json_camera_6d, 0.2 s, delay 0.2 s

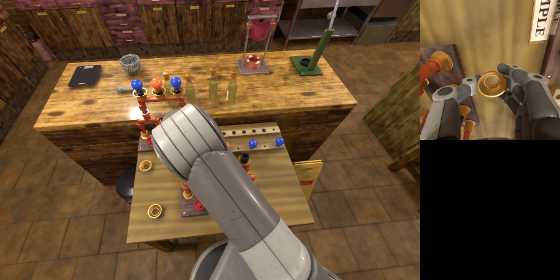R -73 130 940, 8 57 82, 6 -82 56, 37, tips 0 -27 175, 30 23 177, 0 33 179, -30 24 177. Base. Head 32 55. Camera 922, 0 -57 -82
{"arm": {"position": [-0.073, 0.130, 0.940], "rotation": [-0.995, -0.004, 0.097, 0.059, -0.824, 0.563], "gripper": 0.037, "thumb": [0.000, -0.027, 0.175], "index": [0.030, 0.023, 0.177], "middle": [0.000, 0.033, 0.179], "ring": [-0.030, 0.024, 0.177]}, "base": [0.000, 0.000, 0.000], "head": [0.563, 0.965]}

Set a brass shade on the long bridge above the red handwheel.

{"arm": {"position": [-0.073, 0.074, 0.859], "rotation": [-0.996, 0.025, 0.083, 0.025, -0.832, 0.554], "gripper": 0.023, "thumb": [0.000, -0.029, 0.175], "index": [0.030, 0.028, 0.177], "middle": [0.000, 0.027, 0.177], "ring": [-0.030, 0.027, 0.177]}, "base": [0.000, 0.000, 0.000], "head": [0.561, 0.965]}
